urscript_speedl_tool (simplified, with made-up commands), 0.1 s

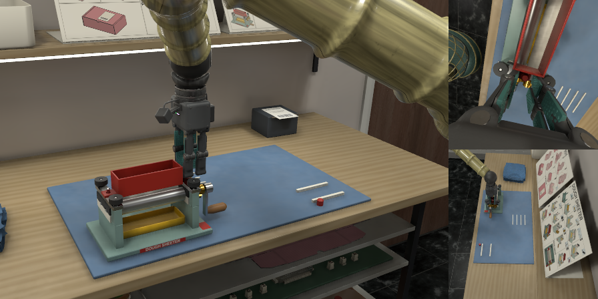R -62 417 969, 0 100 0, -50 0 87, 26. Base. Camera 562, 1 37 93, 100 -3 0

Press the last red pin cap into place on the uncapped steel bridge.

speedl(in_tool([-0.001, -0.002, -0.008, 0.00, 0.00, 0.00]), a=5)
rq_move(196)
set_base([0.000, 0.000, 0.00])
